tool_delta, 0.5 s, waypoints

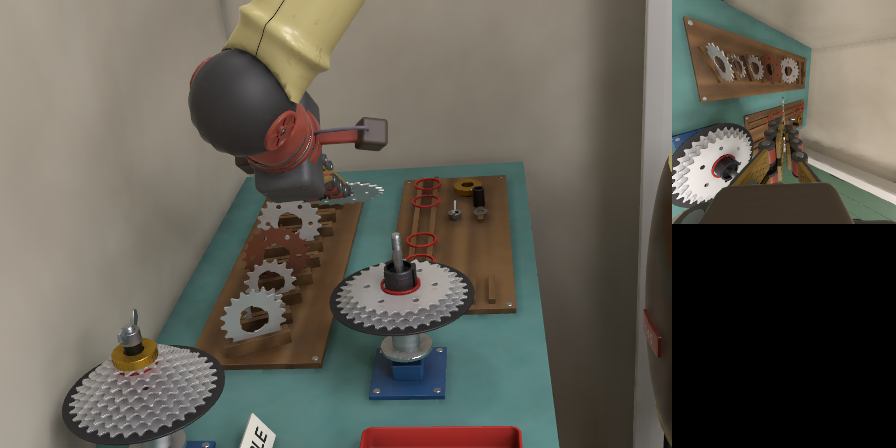R -54 373 885, 15 60 79, 3 -80 60, 1. Base. Camera 577, -5 43 90, 99 12 0

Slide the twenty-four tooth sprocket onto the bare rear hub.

R446437438451490510499 B500500500
